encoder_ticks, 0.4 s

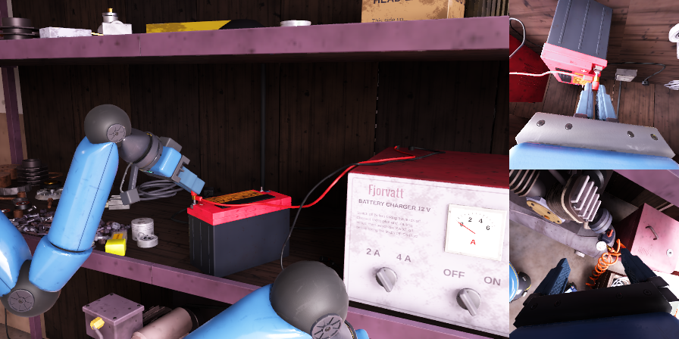R joints 8 31 91 20 -99 104, 671 -225 806, 40 28 -87, 90 -31 31, 94. L joints -12 26 133 -33 -109 14, 572 230 997, 71 38 -59, -47 88 0, 11. Torso joints 492. Camera 400 -655 1216, 32 93 -21, 95 -32 0
2140,2399,3086,2271,918,3234,94,1912,2343,3560,1667,805,2213,11,492

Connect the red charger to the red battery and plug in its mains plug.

2139,2399,3085,2270,918,3234,94,1913,2324,3557,1673,823,2225,0,492
